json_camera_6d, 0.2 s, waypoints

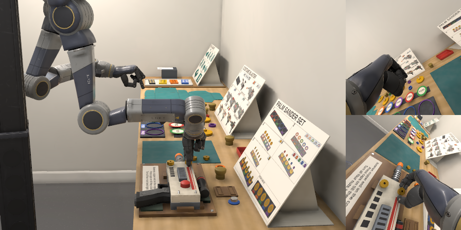R 54 154 1487, -2 96 27, 5 -27 96, 25, tips 14 26 124, 24 67 126, 7 65 125, -10 41 57, -22 40 52. L -133 -122 1880, 64 73 24, -77 62 14, 0, tips 21 -44 80, 17 -48 124, 6 -44 74, -10 -40 66, -22 -39 59. Base. Camera 614, 1 -96 -27
{"right": {"position": [0.054, 0.154, 1.487], "rotation": [-0.999, -0.028, 0.045, 0.051, -0.269, 0.962], "gripper": 0.025, "thumb": [0.014, 0.026, 0.124], "index": [0.024, 0.067, 0.126], "middle": [0.007, 0.065, 0.125], "ring": [-0.010, 0.041, 0.057], "little": [-0.022, 0.040, 0.052]}, "left": {"position": [-0.133, -0.122, 1.880], "rotation": [0.052, 0.276, -0.960, -0.770, 0.623, 0.138], "gripper": 0.000, "thumb": [0.021, -0.044, 0.080], "index": [0.017, -0.048, 0.124], "middle": [0.006, -0.044, 0.074], "ring": [-0.010, -0.040, 0.066], "little": [-0.022, -0.039, 0.059]}, "base": [0.000, 0.000, 0.000]}

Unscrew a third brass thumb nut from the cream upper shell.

{"right": {"position": [0.054, 0.153, 1.487], "rotation": [-0.586, -0.224, 0.778, 0.810, -0.143, 0.569], "gripper": 0.032, "thumb": [0.015, 0.023, 0.124], "index": [0.024, 0.069, 0.126], "middle": [0.007, 0.069, 0.125], "ring": [-0.010, 0.041, 0.065], "little": [-0.021, 0.039, 0.057]}, "left": {"position": [-0.133, -0.122, 1.880], "rotation": [0.052, 0.271, -0.961, -0.775, 0.618, 0.133], "gripper": 0.000, "thumb": [0.021, -0.044, 0.081], "index": [0.017, -0.048, 0.125], "middle": [0.006, -0.044, 0.075], "ring": [-0.010, -0.040, 0.066], "little": [-0.022, -0.039, 0.060]}, "base": [0.000, 0.000, 0.000]}
